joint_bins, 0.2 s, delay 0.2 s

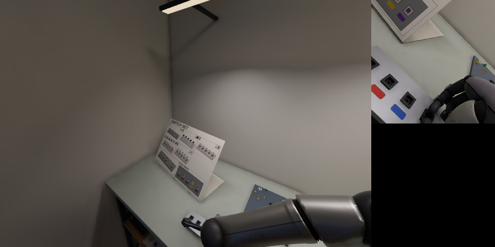R joints 128 28 44 127 -115 -67 137, 457 -71 14, 8 12 -99, 84 -55 0, 4, tips 15 25 90, 15 48 92, 6 36 59, -8 34 52. Torso joints 710. Base. Camera 144 6 562, 93 7 -36, 7 -100 0

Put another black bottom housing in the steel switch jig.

128 128 128 128 128 128 128 6 128 128 128 129 126 128 128 128 127 128 128 127 128 128 128 128
